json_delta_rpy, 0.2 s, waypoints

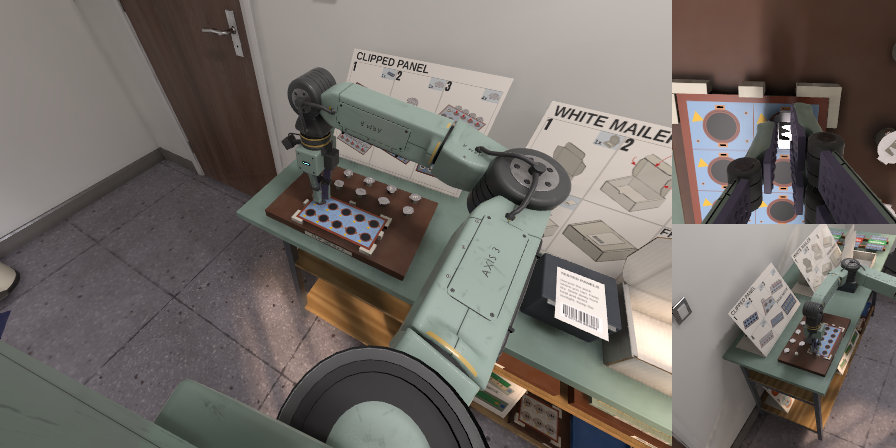R 664 235 61, 0 0 -100, 99 -14 0, 8. Base. Camera 228 27 517, 60 23 -77, 35 -94 0

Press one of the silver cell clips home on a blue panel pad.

{"arm": {"position": {"x": 1.3, "y": -0.6, "z": -7.9}, "rotation": {"roll": 0.1, "pitch": 0.0, "yaw": -0.1}}, "base": {"forward": -0.1, "left": 0.0, "turn_left": 0.0}}
